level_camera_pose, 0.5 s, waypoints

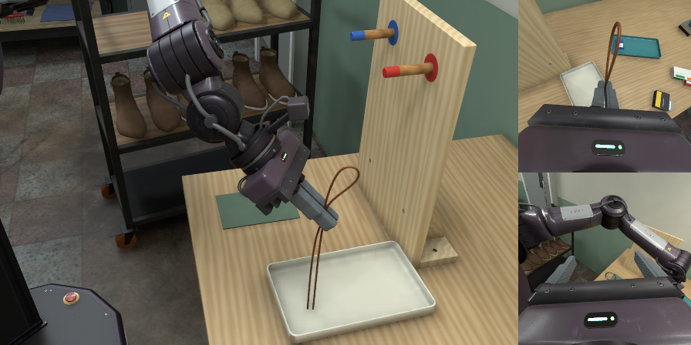R -348 236 702, 71 18 68, 70 -31 -65, 110. L 91 480 531, 70 67 -22, -31 0 -95, 2. Camera 1528, 0 60 80, 100 0 0
R413559425571518568570469435110 L523620383570567478469500405002

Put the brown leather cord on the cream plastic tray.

R413559426571518568570469435110 L531645402555577468450500414000
